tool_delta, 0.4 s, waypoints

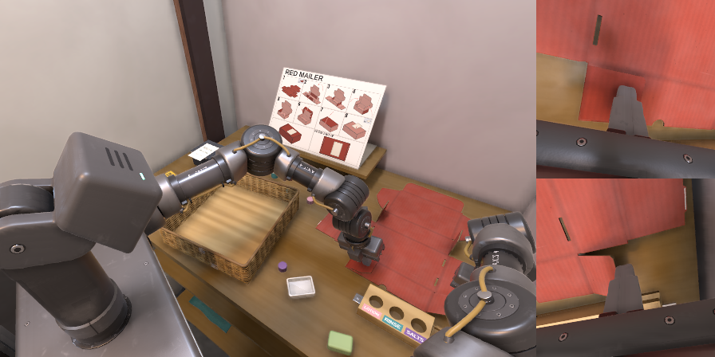R 446 702 359, 2 100 8, 77 4 -63, 0. L 252 728 515, 35 93 8, 76 -23 -61, 0. Base. Camera 751, -3 62 78, 100 5 0

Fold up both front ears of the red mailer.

R502447484521499501500 L498498509500499500501 B500500500
